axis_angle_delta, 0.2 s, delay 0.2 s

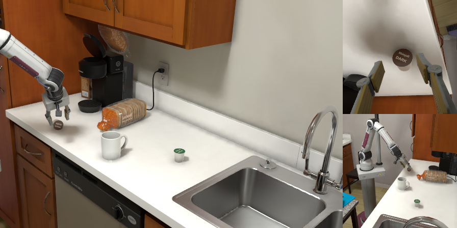R 330 389 72, -16 54 -83, -79 -57 -22, 61. Camera 993 -1252 819, -9 92 -38, 99 12 6

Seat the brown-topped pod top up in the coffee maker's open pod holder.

position: -0.9 1.8 -2.7; rotation: -0.53 0.58 -0.62 1.7; gripper: 5.8
